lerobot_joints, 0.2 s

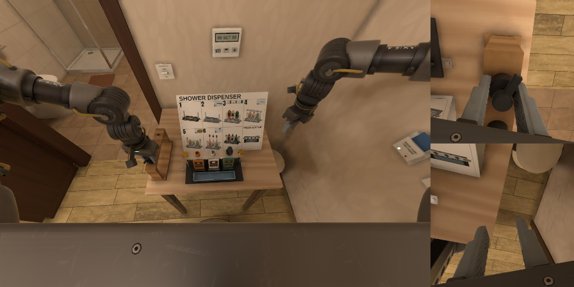R joints 106 39 -118 102 -70 9 123, 524 -314 1010, 0 0 -100, 48 -88 0, 34. L joints 101 38 -125 125 -62 -9 -16, 413 273 940, 0 0 -100, 13 99 0, 29. Torso joints 812. Base. Head 0 56. Camera 121 0 1496, 56 0 -83, 0 -100 0
{"right_j1.pos": 106.1, "right_j2.pos": 39.3, "right_j3.pos": -118.2, "right_j4.pos": 102.1, "right_j5.pos": -70.1, "right_j6.pos": 8.6, "right_j7.pos": 122.5, "right_grip.pos": 31, "left_j1.pos": 101.0, "left_j2.pos": 38.2, "left_j3.pos": -125.3, "left_j4.pos": 125.0, "left_j5.pos": -61.6, "left_j6.pos": -8.7, "left_j7.pos": -15.7, "left_grip.pos": 26, "t1.pos": 812.2, "forward.pos": 0.0, "left.pos": 0.0, "turn_left.pos": 0.0, "pan.pos": -0.1, "tilt.pos": 56.2}

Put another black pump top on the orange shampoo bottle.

{"right_j1.pos": 106.2, "right_j2.pos": 39.4, "right_j3.pos": -118.2, "right_j4.pos": 102.2, "right_j5.pos": -70.1, "right_j6.pos": 8.6, "right_j7.pos": 122.6, "right_grip.pos": 31, "left_j1.pos": 104.8, "left_j2.pos": 38.7, "left_j3.pos": -124.2, "left_j4.pos": 127.3, "left_j5.pos": -63.3, "left_j6.pos": -5.5, "left_j7.pos": -13.8, "left_grip.pos": 0, "t1.pos": 812.0, "forward.pos": 0.1, "left.pos": 0.0, "turn_left.pos": 0.0, "pan.pos": -0.1, "tilt.pos": 56.2}
